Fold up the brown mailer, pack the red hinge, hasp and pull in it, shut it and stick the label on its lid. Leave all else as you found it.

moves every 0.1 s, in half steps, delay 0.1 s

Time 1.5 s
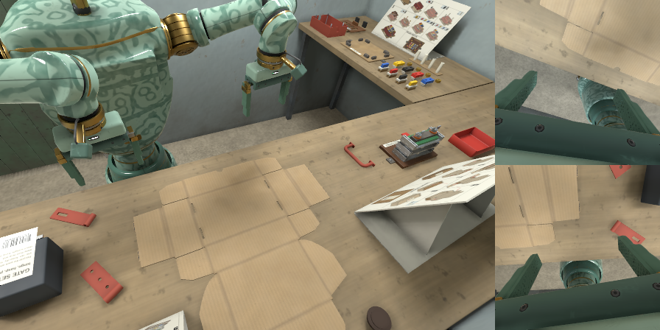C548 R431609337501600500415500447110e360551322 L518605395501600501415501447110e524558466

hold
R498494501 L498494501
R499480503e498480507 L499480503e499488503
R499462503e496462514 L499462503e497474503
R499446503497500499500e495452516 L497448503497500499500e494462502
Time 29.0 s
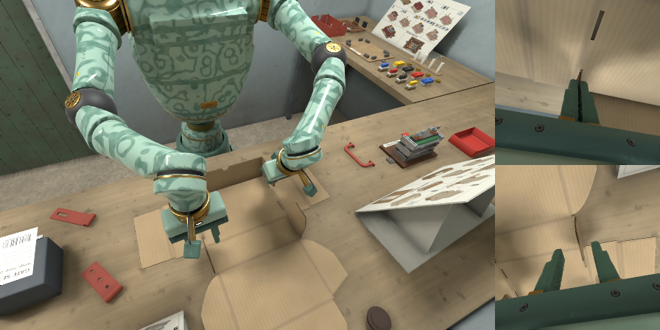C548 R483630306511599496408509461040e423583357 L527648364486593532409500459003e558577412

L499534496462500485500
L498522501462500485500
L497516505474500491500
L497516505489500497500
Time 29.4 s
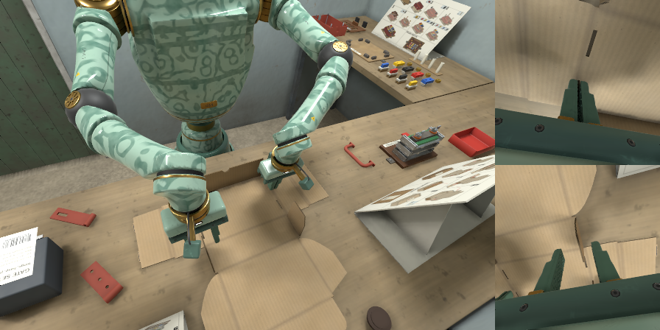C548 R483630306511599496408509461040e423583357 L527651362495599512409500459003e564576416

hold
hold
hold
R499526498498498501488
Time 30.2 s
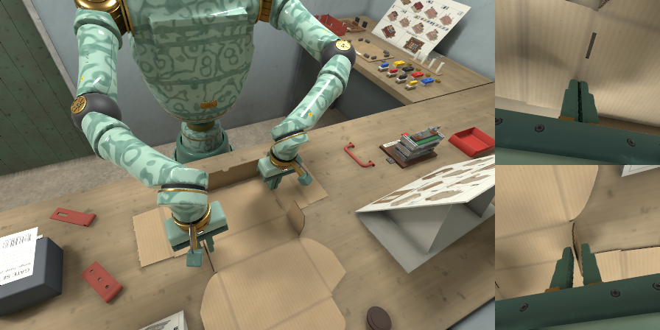C548 R483639306511599495408508461002e424587358 L527652362496600508409500459002e566576417

R498510501497500499500
R497506503490500495500
R492504509479500488500
R486500515469498474500
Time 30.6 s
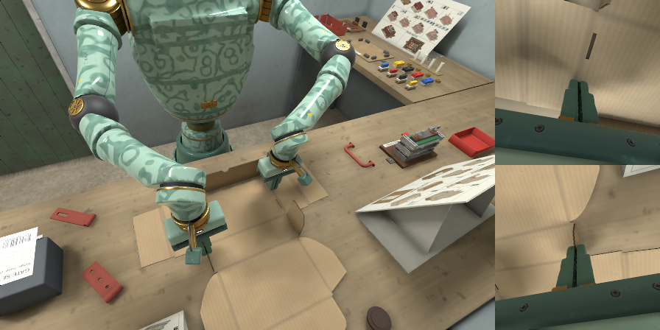C548 R482639306514599491409509460002e422588358 L527652362497600508409500459002e565576417

R480500521462496462500 L497516505
R476502524461494456500
R475504527459492458500 L497516505496500499500
R478508528459490463500
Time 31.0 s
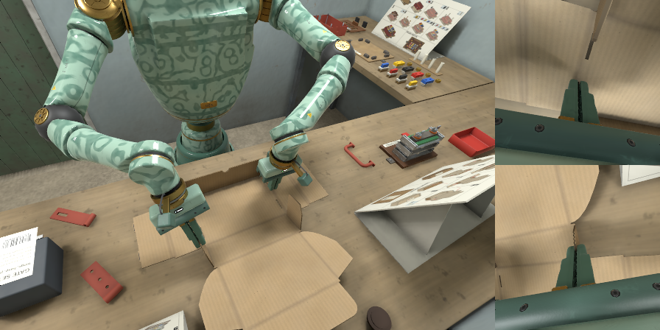C548 R479637310541585466415522453002e397598363 L527652362497600508409501459002e566577417

R478510530457490465500
R481512531455492472500
R485516532459494484500
R488520533479494507500
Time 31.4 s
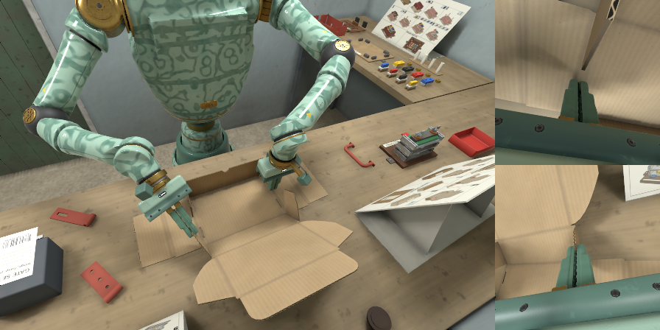C548 R474637316561555444424524440002e377608377 L527652363497600508409501459002e566577417

R490528535500494527500
R495536535515498539500
R495542535518504543500
R498544532522510541500
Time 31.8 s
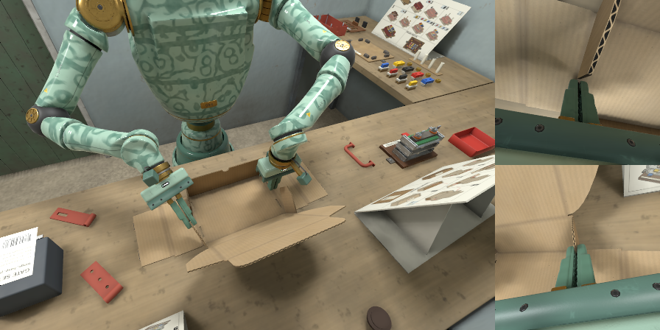C548 R473639322554561442421512439003e376611380 L527652363497600507409501459002e566577417

R498544528525512538511
R499536517519510527500
R501508504508504512506
R495492510
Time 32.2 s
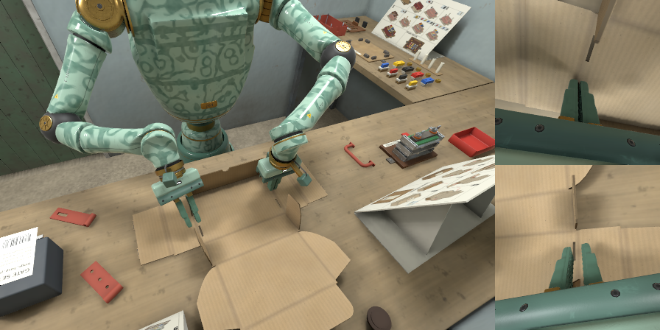C548 R473645326536577447415502447020e384613377 L527653363497600508409500459002e566577417

R493478511501496504510
R494446502503484510500
R499420490506470517511
R505434484509452527500
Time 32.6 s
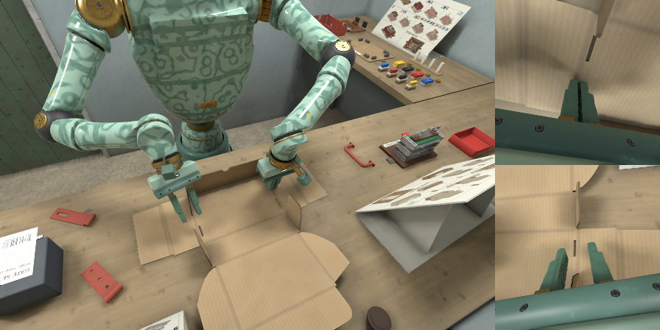C548 R471638328536579450420499441041e384610375 L527653363497600507409500459002e566577417

R512466477510438532510
R518486471514432536500
R519492469514432536510
R519494469511432534500
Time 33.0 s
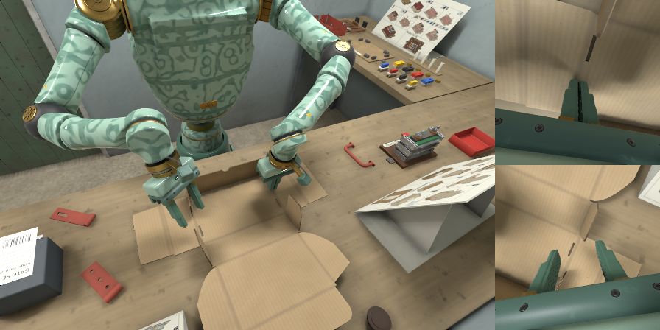C548 R474631323533590472453490412061e389599365 L527653363497600507409500459002e566577417

R517496467511430534511
R516494465511432534500
R516492463509432535510
R516494463510432537500
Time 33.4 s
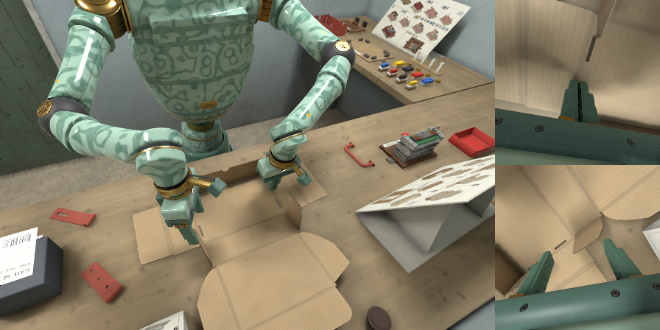C548 R478629316518598493504493400082e406590358 L527653363497600507409500459002e566577417

R514494464509436535500
R508496479505460522500
R501498491
hold
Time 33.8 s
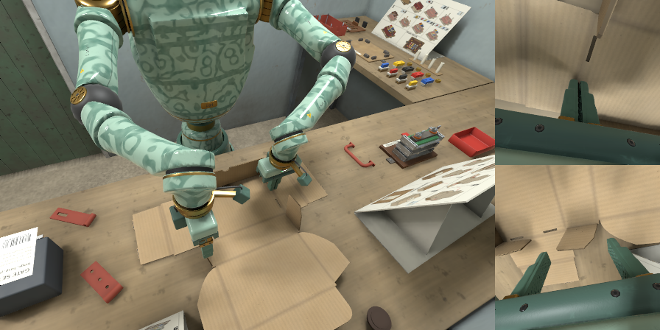C548 R480628310500600503540503408082e426581357 L527653363497600508409500459002e566577417

R499500498498500501500
hold
hold
R496536501 L499514503
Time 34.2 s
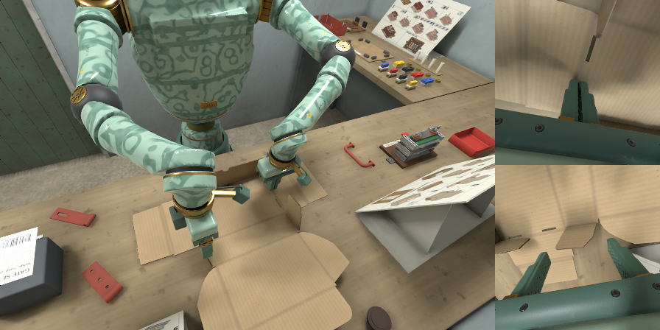C548 R480628310499600502540502408082e427581357 L527653363497600507409500459002e566577417

R493568504 L499516503
R494568506 L499518503
R494542508
R493512517
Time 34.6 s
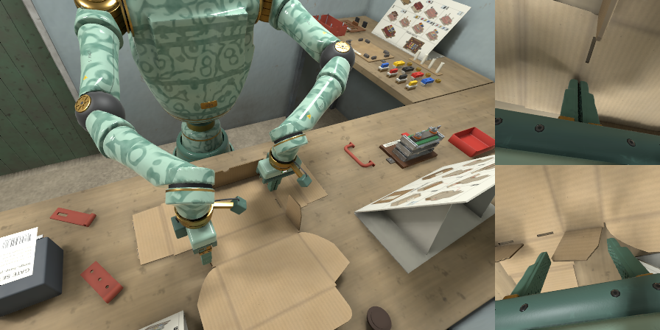C548 R479639310499600502540502408082e426586358 L527654362497600508409500459002e566577417

R489492525 L497512503
R486480530
R486480534
R487482538
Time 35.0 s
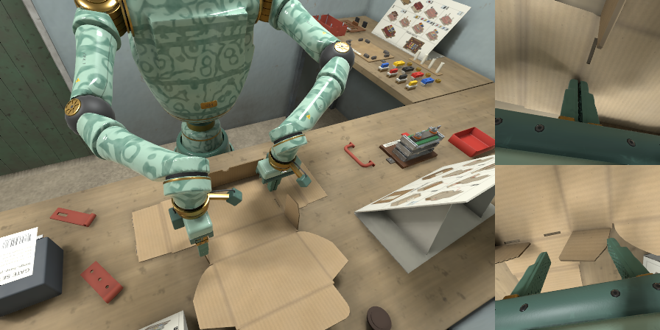C548 R476638316499600501540501408082e420588358 L527654363497600508409500459002e565577417

R488484540
R488488542
R487492544
R487498544e470510505
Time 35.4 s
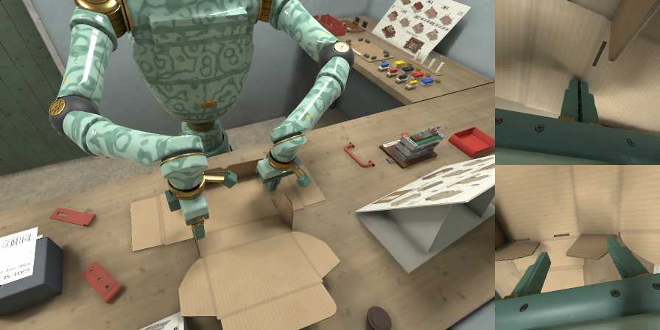C548 R474635324499600501540501408082e412589357 L527654363497600508409500459002e565578417

R487504544
R487510544
R486514542
R491514530
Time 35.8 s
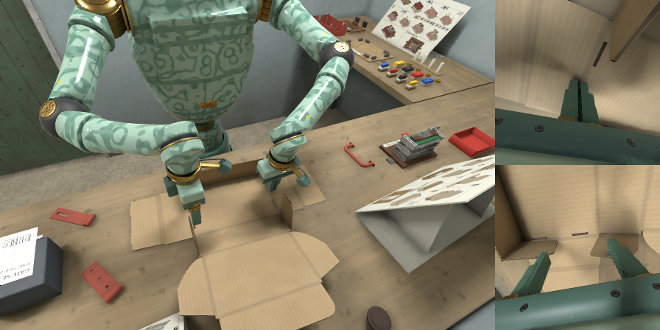C548 R471636333499600501540501408082e406591358 L527654363497600508409500459002e565577417

R495514516
R498512507
R501508502
R500506500
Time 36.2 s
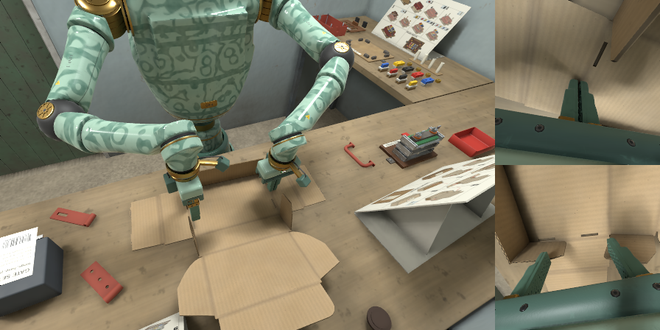C548 R470638337499600501540502408082e403593359 L527654363497600508409501459002e565577417

hold
hold
R499470498
R501442491498502501500
R507442462497506499500 L501514502
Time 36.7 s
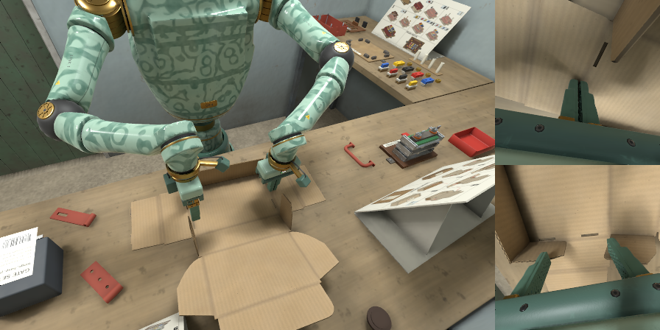C548 R470637337499600502540502408082e403592359 L527654363497600508409501459002e565577417

R511466436500512500500 L501518502
R513484416500516500500 L499520503
R512494414500516500500
R509500443
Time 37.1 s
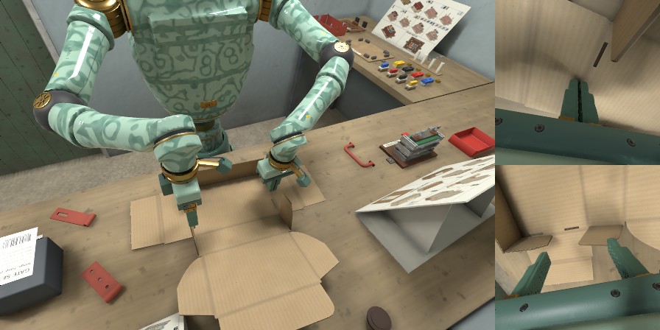C548 R471628325499600502533502406082e408585356 L527654363497600507409500459002e565578417

R503502476
hold
hold
hold
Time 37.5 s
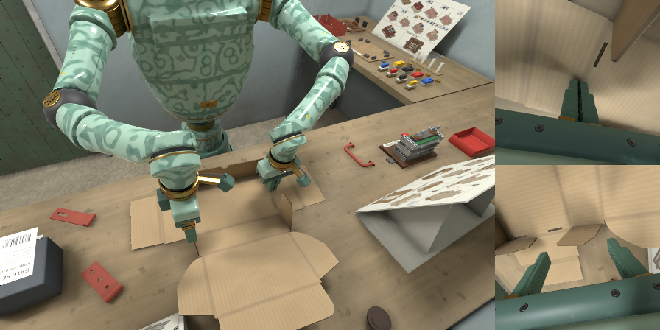C548 R472628318499600502529502404082e413584356 L527654363497600507409500459002e565578417

hold
R501500497
R503502495
hold
hold
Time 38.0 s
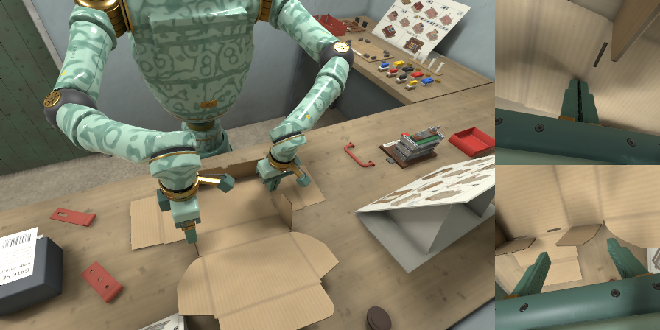C548 R473628318499600501529502404082e413584356 L527654363497600507409500459002e565578417

hold
R502528499
R502556499e506536513
R501558502
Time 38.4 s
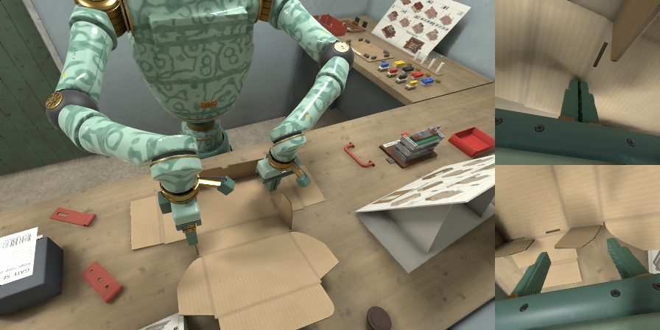C548 R473632318499600501529502404082e414585356 L527654363497600507409500459002e565578417

R500538506
R495514516
R492496528
R491486530
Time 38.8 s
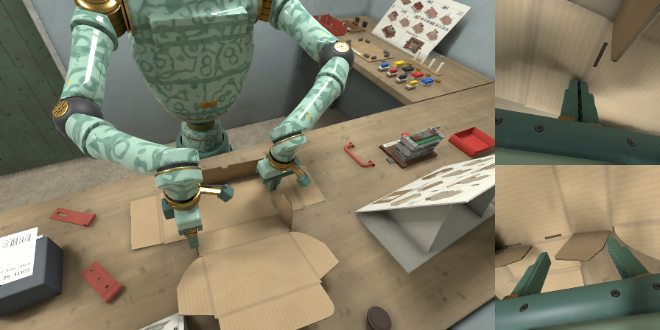C548 R472638320499600501529501404082e413590358 L527654363497600507409500459002e565578417

R491486532
R490490535
R492492534
R495498523
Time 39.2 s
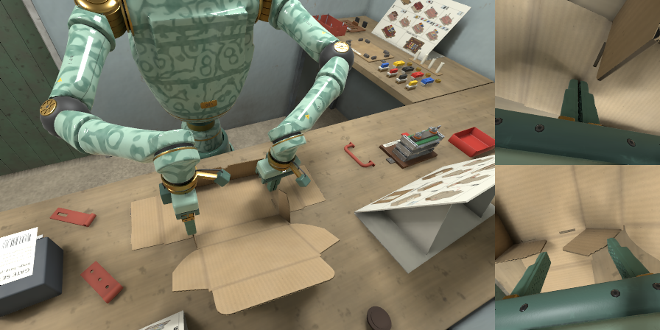C548 R470635327500600500529500404082e407590358 L527654363498600507409501459002e565578417

hold
hold
R500502500
R499502503
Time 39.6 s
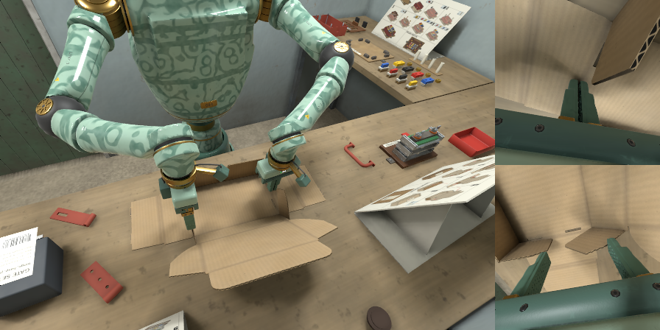C548 R470634329500600500529501404082e405590358 L527654363498600507409501459002e565578417

R495504516
R490504533
R488508542
R488510542
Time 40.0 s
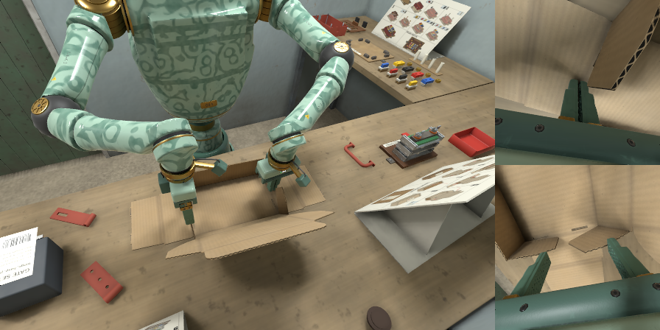C548 R468634333500600500529500404082e403590358 L527654363498600507409501459002e565578417

R489514539
R489518537
R492518528
R495518516
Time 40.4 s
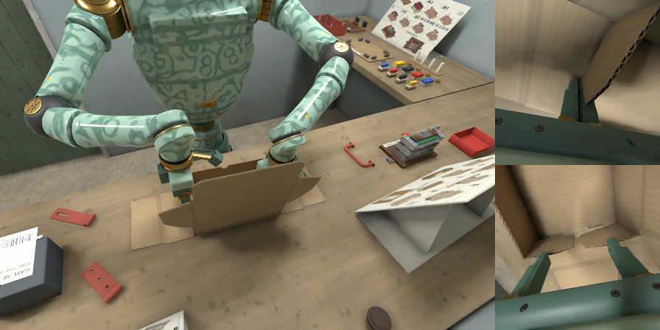C548 R466637341500600500529500404082e398591359 L527654363498600507409501459002e565578417

R498516507
R501516502
hold
hold
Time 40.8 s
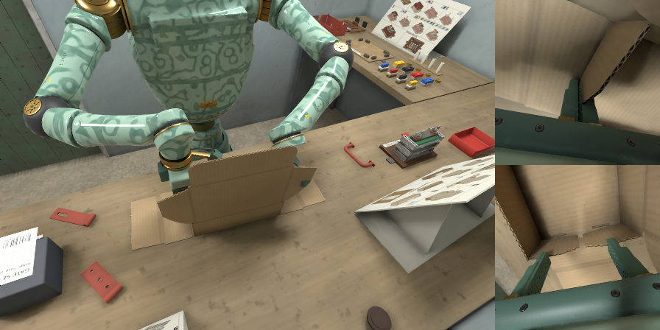C548 R466637342500600499529499404082e396592360 L527654363498600507409501459002e565578417

L500514500498500501512
L500506500498502501524
R499514503507500502500 L499494498491514499500
L502466493484524497500
L501434496487520498500
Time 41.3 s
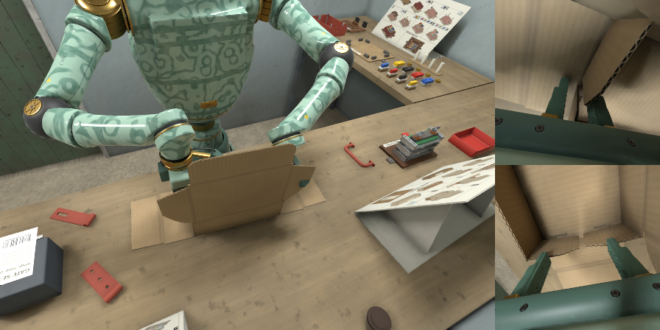C548 R466637343500600500529500404082e396592360 L527654363499600505407501463026e566578417

R499514498503500501507 L501410497
L504400499
L514404504502500499507
L543436516
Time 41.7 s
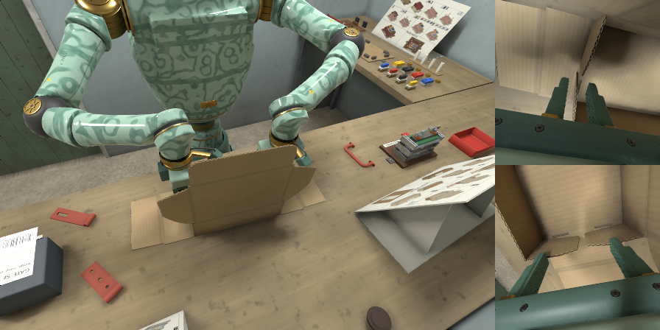C548 R466637343500600501529501404088e397591360 L528637363500600499404500471026e570568419

L574472527503498501514
L593496535
L595504535502500499507
L593506535
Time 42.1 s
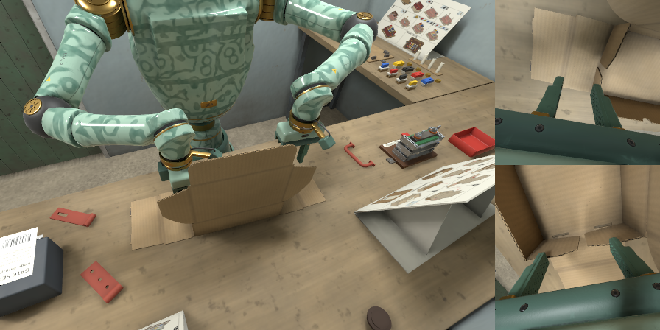C548 R466637343500600501529501404088e396591360 L541629368499600499404499471040e580563428

L593506535500500500506
L593506535
L589512534502500499503
L571534525
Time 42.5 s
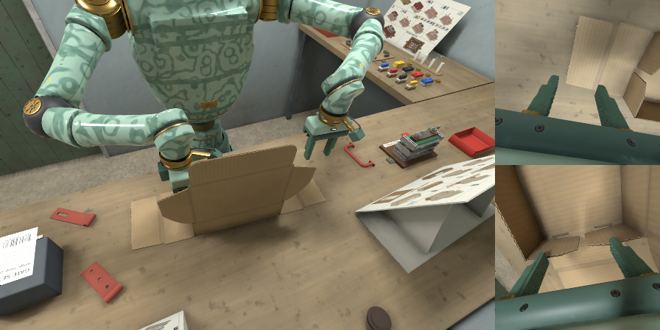C548 R466637343500600501529501404088e396591360 L560630376500600499404499471053e589564441

L549554516
L525544507
L509518501
hold
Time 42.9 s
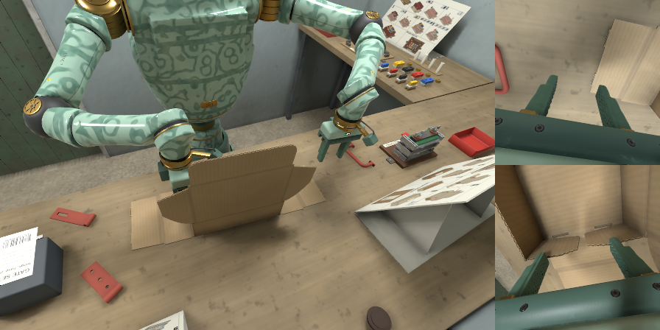C548 R466637343500600501529501404088e396591360 L571637381500600500404500471056e592568448

hold
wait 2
L501502496
L500502494
hold
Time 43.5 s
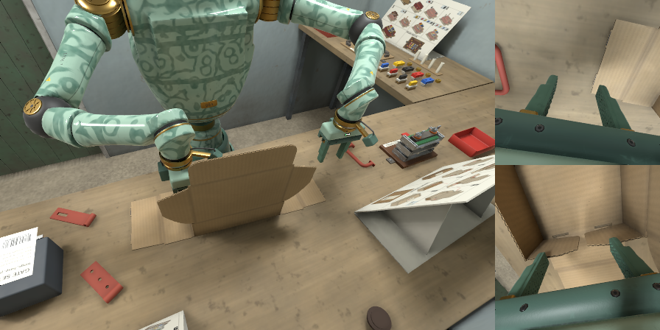C548 R466637343500600501529501404088e397591360 L571638381500600500404500471056e592568448

hold
hold
L508538487
L515572474498498501500
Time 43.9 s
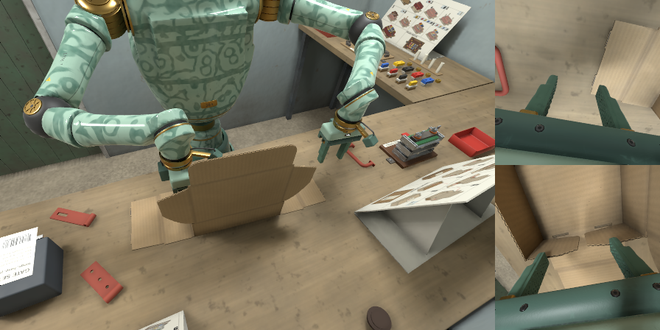C548 R466637343500600501529501404088e397591360 L571638380500600500404500471056e592568447

L514582472
L510568478
L502552487
L499538492
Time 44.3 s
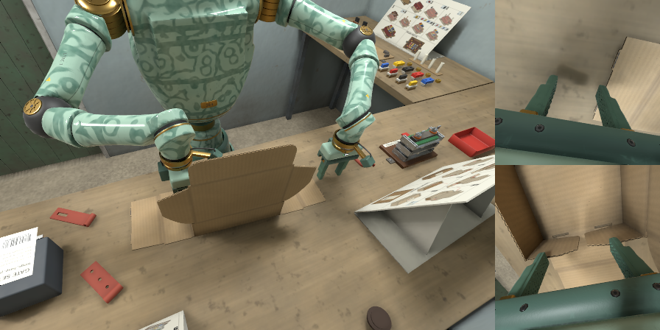C548 R466637343500600501529501404088e396591360 L574653376500600500405500470056e588576443

L499522496
hold
hold
L491504497
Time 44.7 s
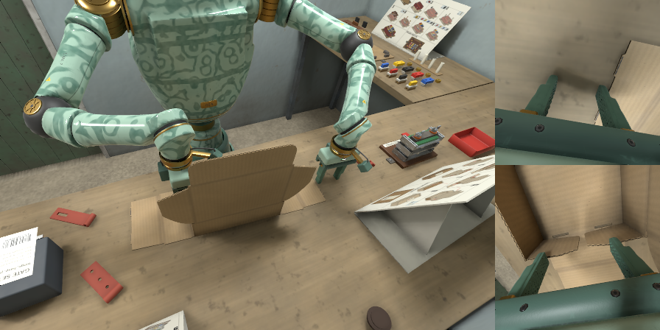C548 R466637343500600501529501404088e397591360 L573656375500600499405500470056e587578442

L481500493
L481488493
L490474495
L486460494
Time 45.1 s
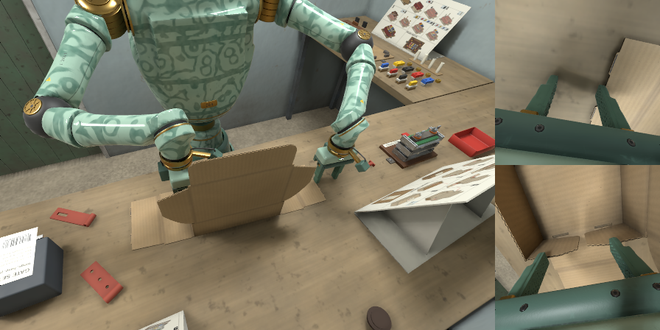C548 R466637343500600501529501404088e397591360 L571655375501600500405501470055e587578441

L479452492
L467450488
L465456488
L497488497
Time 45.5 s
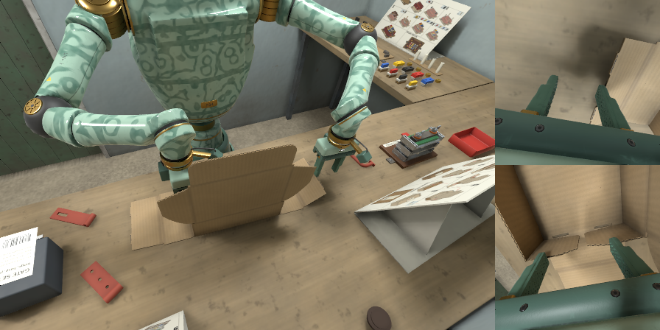C548 R466637343500600501529501404088e397591360 L568645374501600499405501470055e588573441

L536526507
L543560509e504522513
L523572505
L497552497
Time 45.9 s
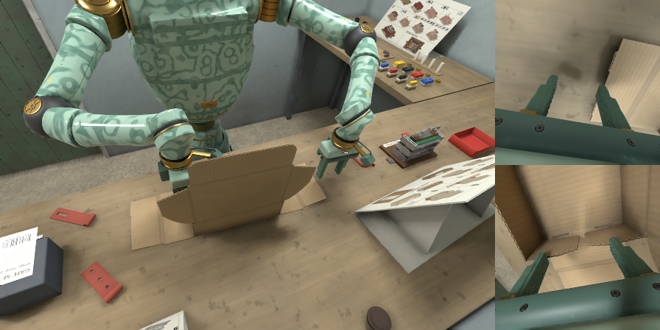C548 R466637343500600501529501404088e396592360 L573652375500600500405500470056e588574442

L485518492499500503500
L481494493496500514500
L481482493493500525500
L475476489491500532500
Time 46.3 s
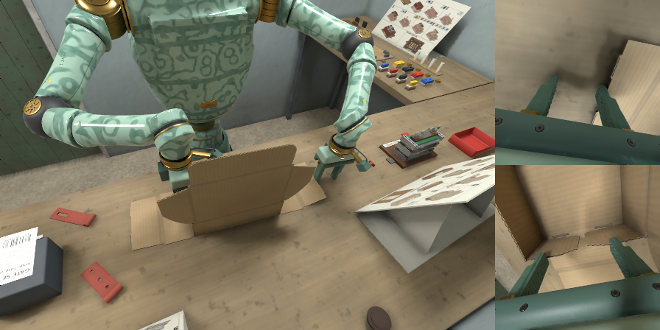C548 R466637343500600501529501404088e397592360 L570655375494600498405493470055e587577442

L469472487490500533500
L462474485490500533500
L457478484490500533500
L450472482487498525500
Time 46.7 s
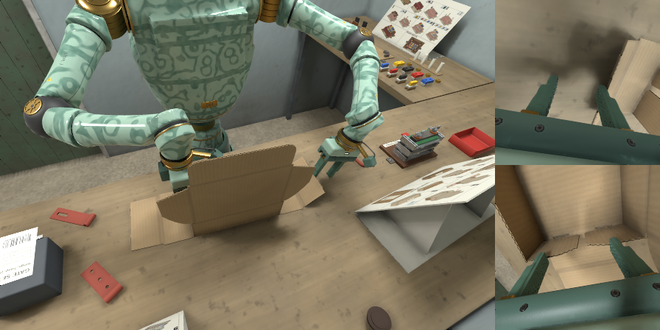C548 R466637343500600501529501404088e397592359 L565649373472595491409470472055e589578446

L447462479484496516500
L442456477481494512500
L437460474480492515500
L432468471478492517500
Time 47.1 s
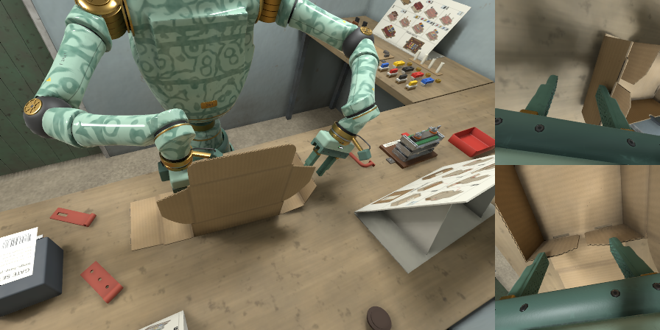C548 R466637343500600501529501404088e397592359 L554641369461590478414456474056e591578449

L429474470478490517500
L428482471478490517500
L428488471480490515500
L430496472480490511500
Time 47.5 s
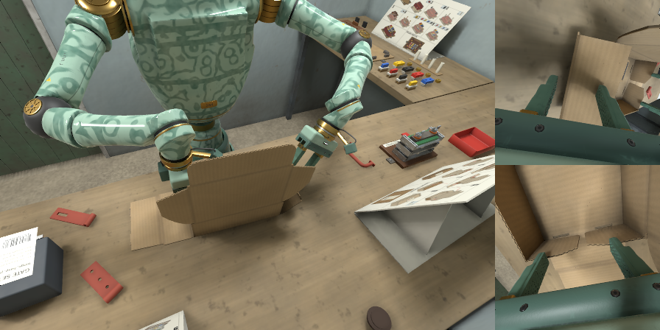C548 R466637343500600501529501404088e397592359 L539636363453580462422442476056e590581450

L432500471483490507500
L443508472485488500500
L455512470487488494497
L469516481493492483500
